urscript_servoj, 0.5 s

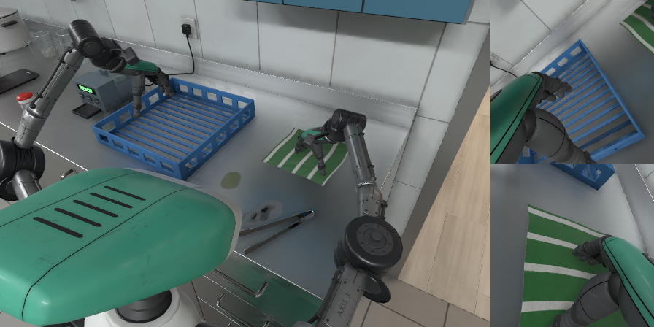R joints 112 9 -81 40 105 -66 -34, 723 12 17, 1 2 -100, 46 89 2, 96, tips 15 -12 123, 21 106 124, 4 106 125, -13 107 122, -28 104 102. L joints 150 74 -84 101 93 -100 28, 492 356 244, 0 0 -100, -100 0 0, 96, tips 15 12 123, 21 -106 124, 4 -106 125, -13 -107 122, -28 -104 102. Torso joints 105. Camera 34 -266 652, 60 45 -66, 55 -83 -7
servoj([1.9573, 0.1507, -1.4066, 0.7061, 1.8264, -1.1548, -0.5870]) # right
rq_move(0) # right
set_thumb([0.015, -0.012, 0.123]) # right
set_index([0.021, 0.106, 0.124]) # right
set_middle([0.004, 0.106, 0.125]) # right
set_ring([-0.013, 0.107, 0.122]) # right
set_little([-0.028, 0.104, 0.102]) # right
servoj([2.6174, 1.2961, -1.4644, 1.7706, 1.6253, -1.7381, 0.4808]) # left
rq_move(0) # left
set_thumb([0.015, 0.012, 0.123]) # left
set_index([0.021, -0.106, 0.124]) # left
set_middle([0.004, -0.106, 0.125]) # left
set_ring([-0.013, -0.107, 0.122]) # left
set_little([-0.028, -0.104, 0.102]) # left
set_torso([0.105])

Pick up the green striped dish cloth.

servoj([1.9503, 0.1536, -1.4056, 0.7103, 1.8232, -1.1496, -0.5879]) # right
